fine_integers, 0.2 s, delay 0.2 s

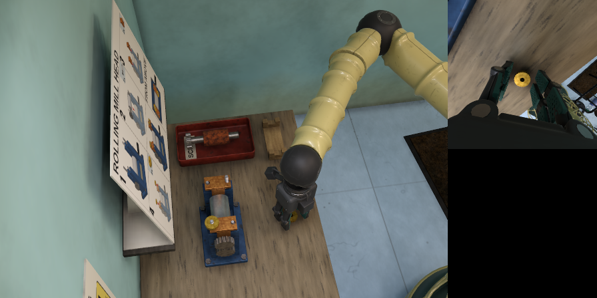R 543 -473 24, 0 0 -100, -99 -11 0, 46. Camera 898 -49 1143, -22 -51 -84, -89 45 -4
54281,-47300,2377,23350,-21015,66,4635

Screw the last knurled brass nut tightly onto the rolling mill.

54283,-47346,2317,23356,-21030,77,1632
